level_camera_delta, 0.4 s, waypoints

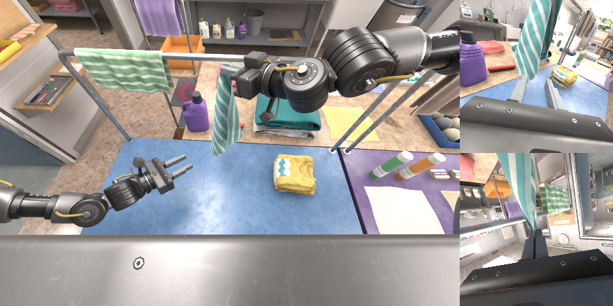R -8 257 406, -70 26 67, -69 0 -73, 2. L -153 531 293, 78 17 61, 62 0 -79, 35. Base. Head 0 58. Camera 1625, 0 85 53, 100 0 0

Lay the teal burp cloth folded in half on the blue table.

R500500500500500500502 L614488542503499497490 B500500500
